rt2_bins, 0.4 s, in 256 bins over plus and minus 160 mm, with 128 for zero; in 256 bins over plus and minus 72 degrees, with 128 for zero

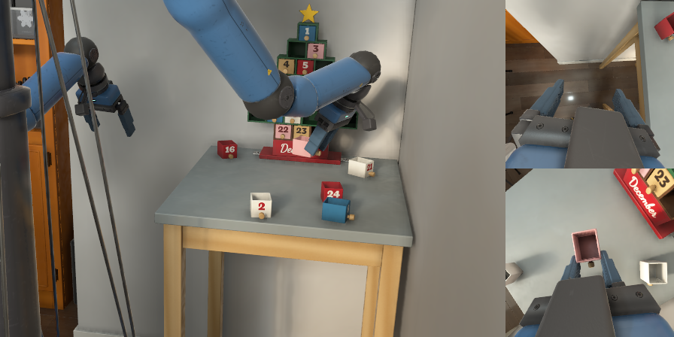R 623 -355 855, 13 44 -89, 96 -27 0, 40. L 549 149 863, 50 -4 -87, -9 -100 0, 94. Base. Camera -852 -652 1259, 91 28 -30, 30 -95 4

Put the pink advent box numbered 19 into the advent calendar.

0 174 149 146 128 128 54 162 128 128 128 128 128 128 0 128 128 128
